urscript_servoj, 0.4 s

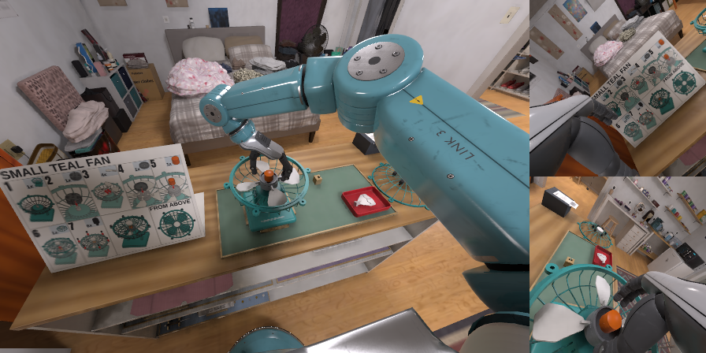R joints 115 2 -120 65 113 -109 173, 510 -121 190, 0 -1 -100, -47 -88 1, 70, tips 14 5 124, 24 89 125, 6 90 125. L joints -5 63 68 138 89 -111 24, 300 427 317, 0 0 -100, -100 0 0, 96, tips 15 12 123, 21 -106 124, 4 -106 125. Torso joints 274. Base. Head -14 46. Camera 160 -20 550, 68 -17 -72, -25 -97 0
servoj([1.9993, 0.0306, -2.0931, 1.1413, 1.9723, -1.8954, 3.0186]) # right
rq_move(70) # right
set_thumb([0.014, 0.005, 0.124]) # right
set_index([0.024, 0.089, 0.125]) # right
set_middle([0.006, 0.090, 0.125]) # right
servoj([-0.0911, 1.1079, 1.1921, 2.4039, 1.5552, -1.9449, 0.4243]) # left
rq_move(0) # left
set_thumb([0.015, 0.012, 0.123]) # left
set_index([0.021, -0.106, 0.124]) # left
set_middle([0.004, -0.106, 0.125]) # left
set_torso([0.274])
set_base([0.000, 0.000, 0.0000])
set_head([-0.2501, 0.7993])

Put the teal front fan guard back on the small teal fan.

servoj([2.0210, 0.0348, -2.0806, 1.1429, 1.9801, -1.9177, 3.0140]) # right
rq_move(63) # right
set_thumb([0.015, 0.003, 0.124]) # right
set_index([0.024, 0.090, 0.125]) # right
set_base([0.000, 0.000, 0.0001])
